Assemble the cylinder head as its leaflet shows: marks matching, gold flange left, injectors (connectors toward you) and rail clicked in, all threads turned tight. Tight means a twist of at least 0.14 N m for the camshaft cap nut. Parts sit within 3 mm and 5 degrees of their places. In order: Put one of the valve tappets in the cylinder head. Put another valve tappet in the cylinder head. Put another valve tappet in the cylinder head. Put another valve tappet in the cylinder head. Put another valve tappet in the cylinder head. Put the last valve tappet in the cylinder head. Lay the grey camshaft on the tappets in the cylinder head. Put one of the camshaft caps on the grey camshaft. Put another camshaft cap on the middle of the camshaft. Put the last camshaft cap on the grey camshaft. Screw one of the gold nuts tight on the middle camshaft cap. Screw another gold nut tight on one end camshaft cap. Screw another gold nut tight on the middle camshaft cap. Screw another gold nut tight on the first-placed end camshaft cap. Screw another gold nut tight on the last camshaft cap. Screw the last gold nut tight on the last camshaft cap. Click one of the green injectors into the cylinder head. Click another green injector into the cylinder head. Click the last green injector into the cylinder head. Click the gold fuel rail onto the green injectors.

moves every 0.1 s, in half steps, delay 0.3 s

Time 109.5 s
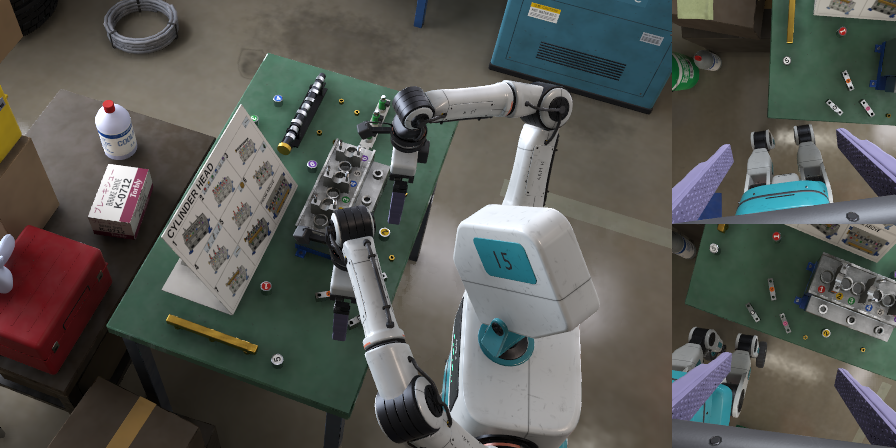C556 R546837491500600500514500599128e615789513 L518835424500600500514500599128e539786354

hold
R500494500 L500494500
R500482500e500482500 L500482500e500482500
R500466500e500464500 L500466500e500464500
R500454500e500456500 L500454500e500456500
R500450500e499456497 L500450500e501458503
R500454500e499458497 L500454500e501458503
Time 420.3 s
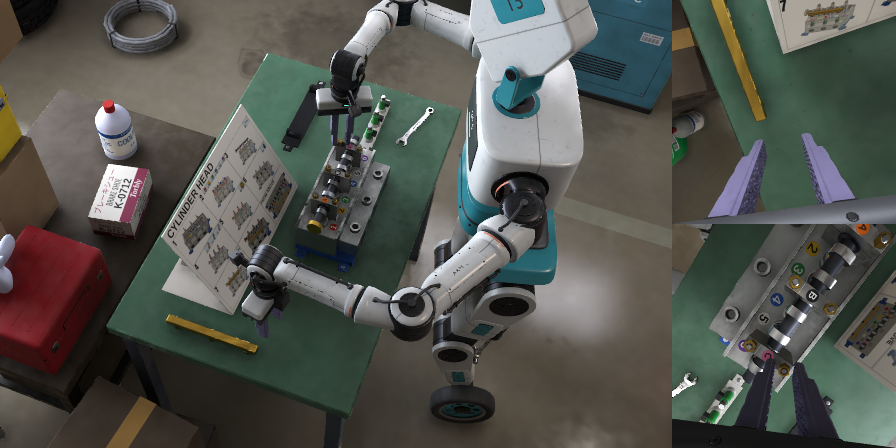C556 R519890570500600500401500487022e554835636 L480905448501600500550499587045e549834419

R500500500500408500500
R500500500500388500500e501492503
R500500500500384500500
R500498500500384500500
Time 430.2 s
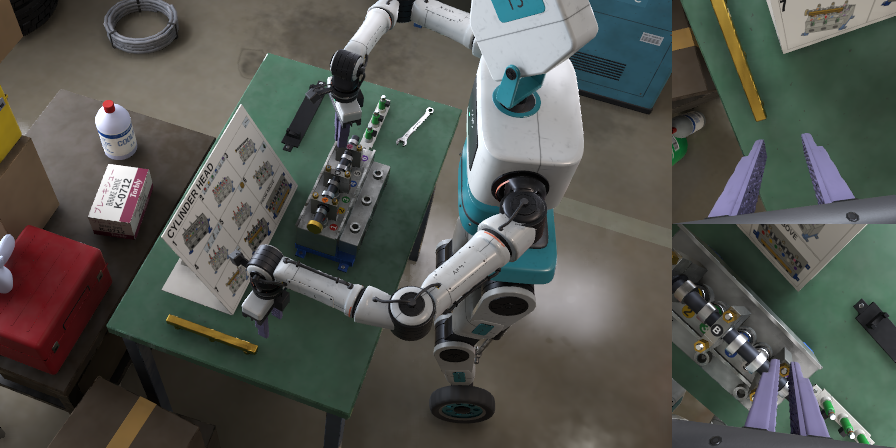C556 R519890570500600500491500600012e554832636 L480905447501600501550499587045e549834419

R499500502500616500500
R499500502500616500500
R499500502500616500500
R499500502500616500500e501496503
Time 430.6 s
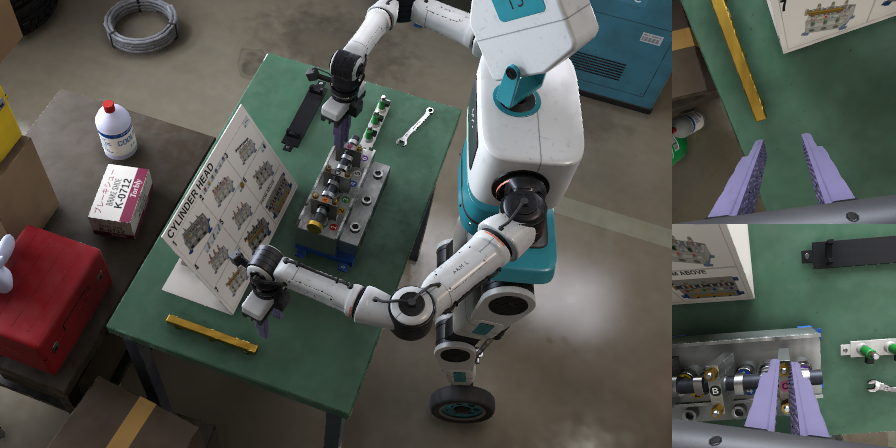C556 R519890570500600500571500571012e554832636 L480905447501600501550499587045e549834419

R499500502500614500500
R499500502500614500500
R501500503501616498500
R501500503501616498500
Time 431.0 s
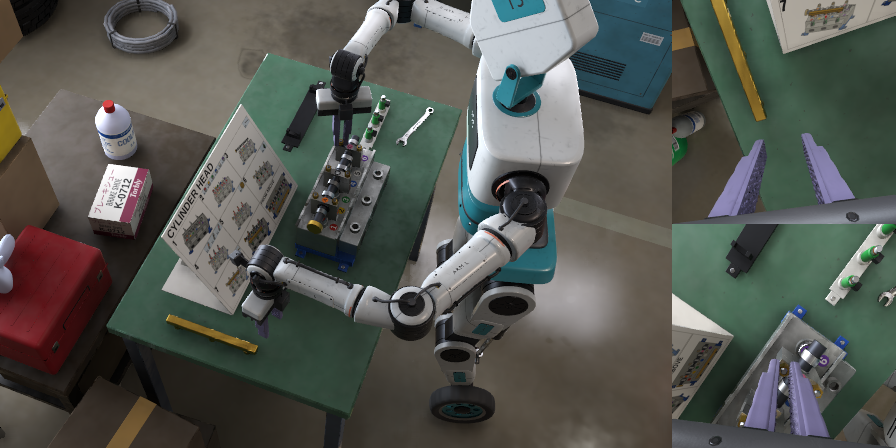C556 R519890570500600500600500491012e554832636 L480905447501600501550499587045e549834419

R501500503500616500500
R501500503500616500500
R501500503501616498500
R502500501501616498500
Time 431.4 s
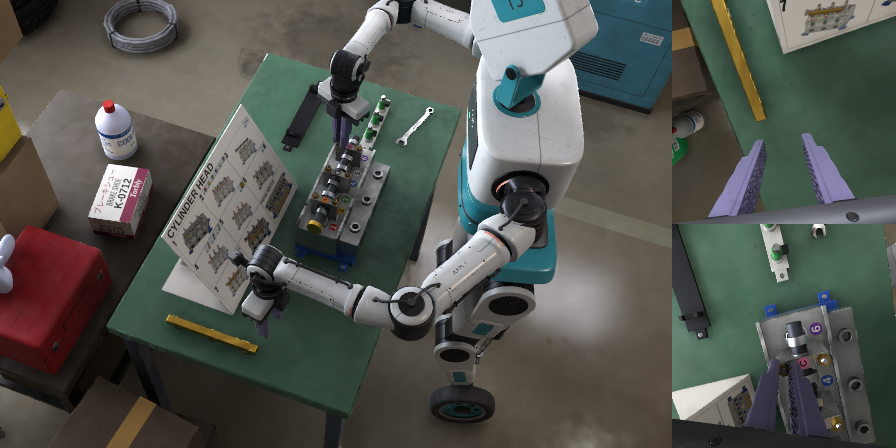C556 R519890570500600499557500418012e554833636 L480905447501600501550499587045e549834419

R502502501501616498500e497496497
R502502501500614500500
R502502501500614500500
R502502501501616498500
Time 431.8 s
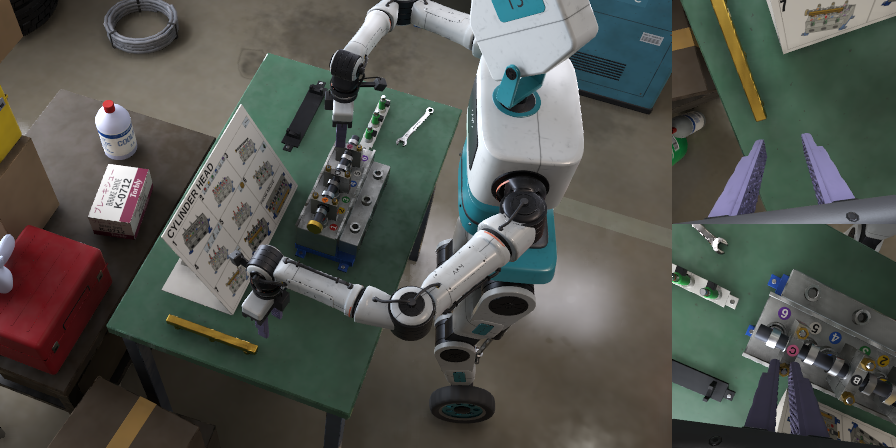C556 R519890570500600500474499403012e554833636 L480905448501600500550499587045e549834419

R502502501501616498500
R500502500501608498500
R500500500501568498500
hold
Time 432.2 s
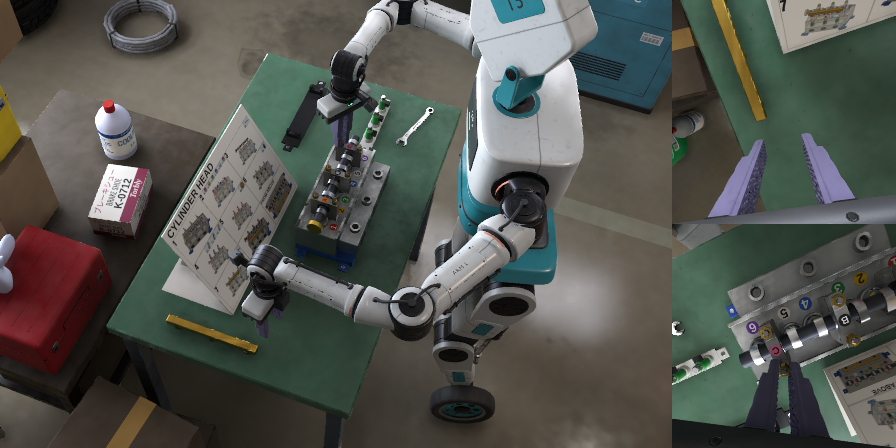C556 R519890570499600500409499458012e554834636 L480905447501600501550499587045e549834419

hold
R500500500500500500500
hold
hold
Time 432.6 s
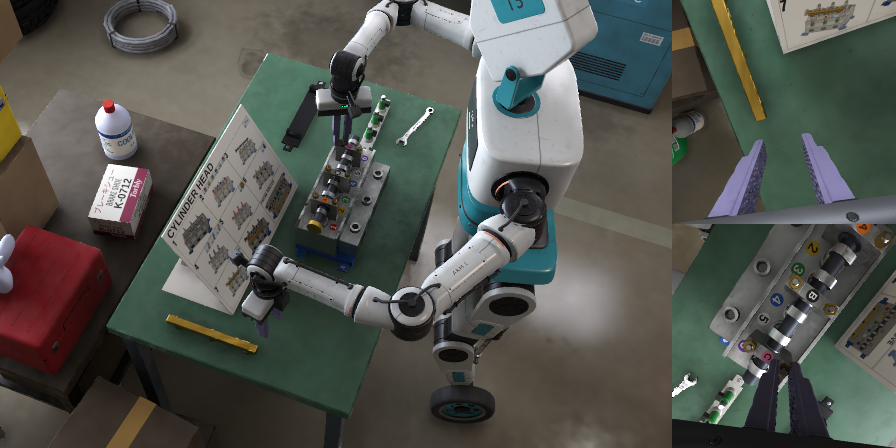C556 R519890570500600500401500487012e554834636 L480905448501600500550499587045e549834419

R500500500500500500510
R500500500500500500509
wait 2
R500500500500492500500
R500500500500452500500
R500500500500408500500
R500500500500388500500
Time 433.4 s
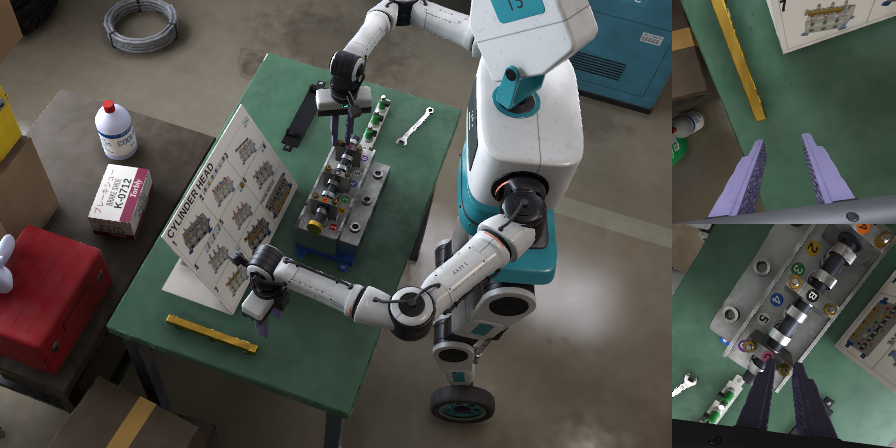C556 R519890570500600500402500480021e554834636 L480905448501600500550499587045e549834419

R500500500500384500500
R500500500500384500500
R500500500500384500500
R500500500500384500500
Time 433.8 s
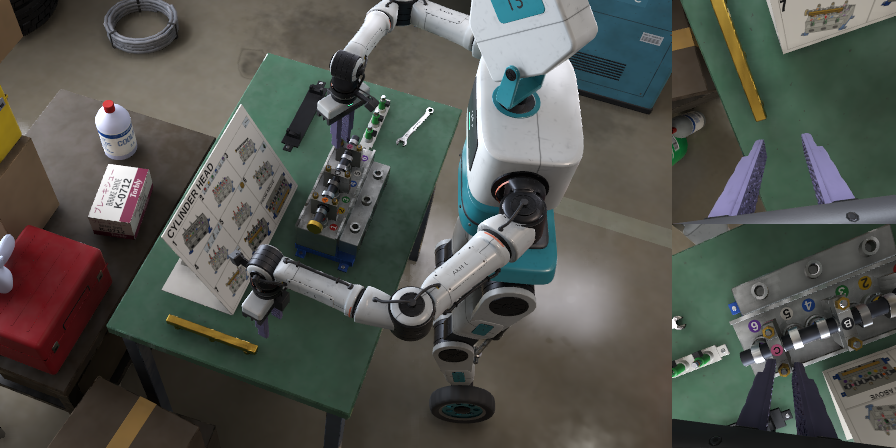C556 R519891570500600500440500420021e554834636 L480905448501600500550499587045e549834419

R500500500498386499500
R500500500498386499500
R500500500500384500500e502490505
R500500500500384500500
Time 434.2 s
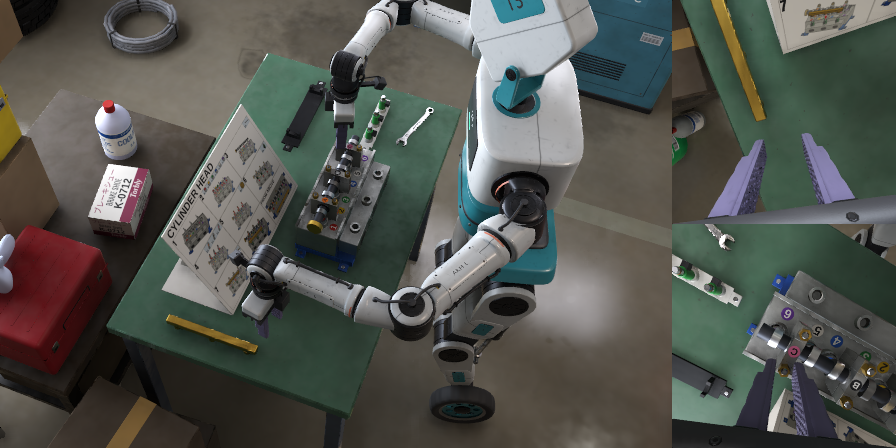C556 R519891570500600500523500403021e554834636 L480905447501600500550499587045e549834419

R500500500500384500500
R500500500500384500500
R500500500500384500500
R500500500500386500500
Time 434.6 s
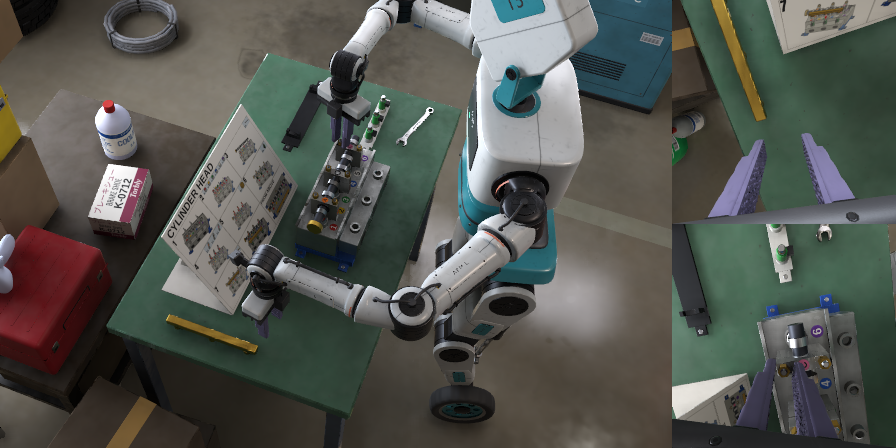C556 R519891570500600500594500465021e554832636 L480905447500600500550499587045e549834419

R500500500500386500500
R500500500500384500500
R500500500500384500500
R500500500500384500500
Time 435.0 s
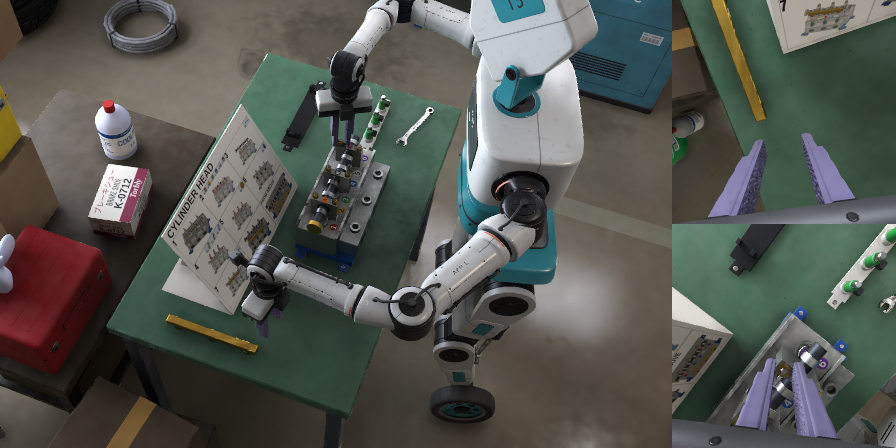C556 R519890570500600500592500539021e554832636 L480905447501600500550499587045e549834419

R499500502500384500500
R499500502500384500500
R500500500500386500500
R500500500500386500500
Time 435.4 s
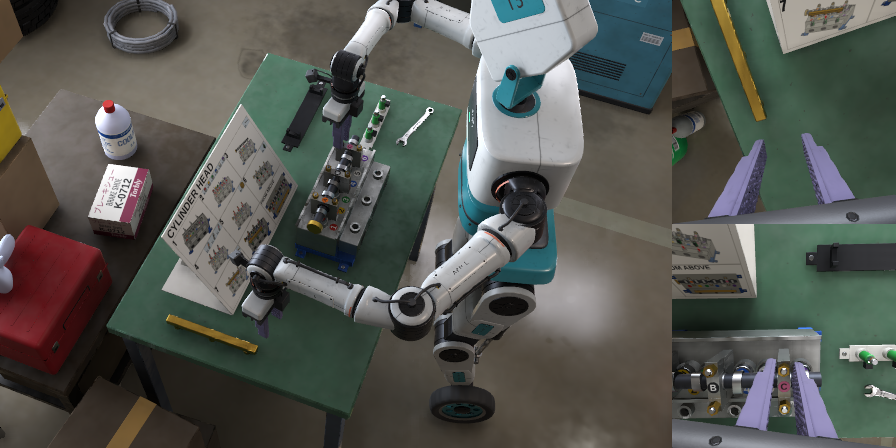C556 R519890570500600500518500598021e554832636 L480905448501600500550499587045e549834419

R500500500500392500479
R500500500500432500500
hold
hold
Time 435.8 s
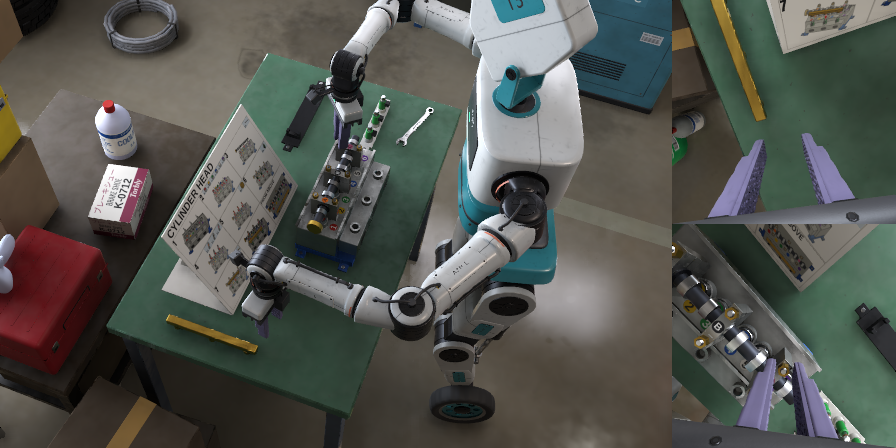C556 R519890570500600500447500585021e554832636 L480905448501600500550499587045e549834419

R500500500502500501500
hold
R500500500500508500500
R500500500500546500500
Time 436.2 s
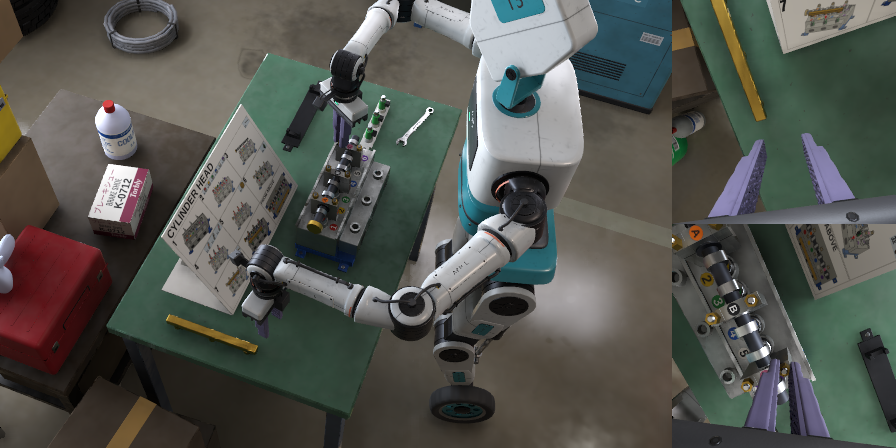C556 R519890570500600500439500579012e554832636 L480905447501600500550499587045e549834419

R500500500500588500500e501494503
R500502500500608500500
R499502502500612500500
R499502502500612500500
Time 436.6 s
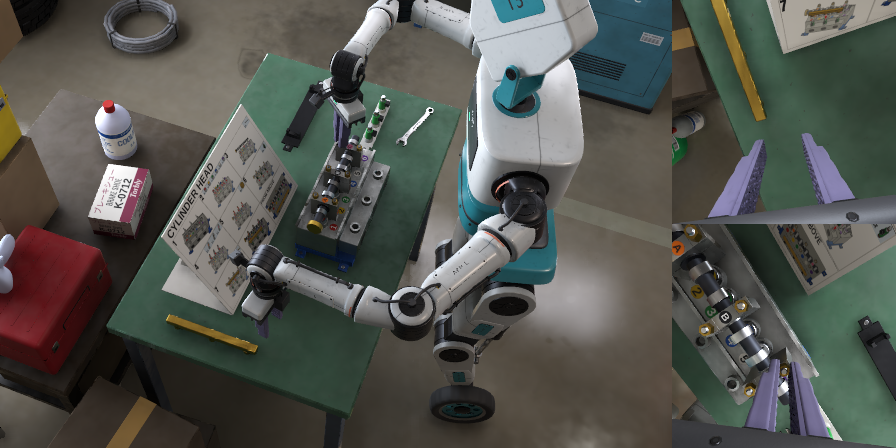C556 R519890570500600500479500598012e554831636 L480905447500600500550499587045e549834419

R499502502500612500500
R499502502500612500500
R499502502500612500500
R499502502500612500500
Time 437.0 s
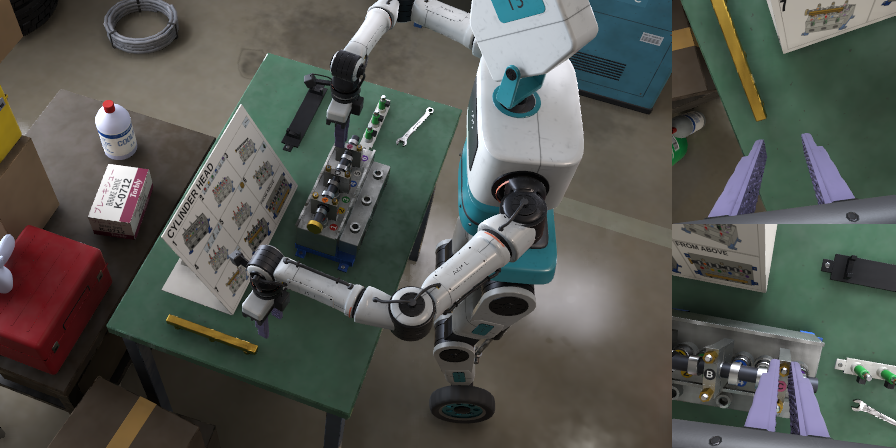C556 R519891570500600500550500586012e554832636 L480905447500600501550499587045e549834419

R499502502500612500500
R499502502500610500500
R499502502500610500500e501498503
R501502503500612500500
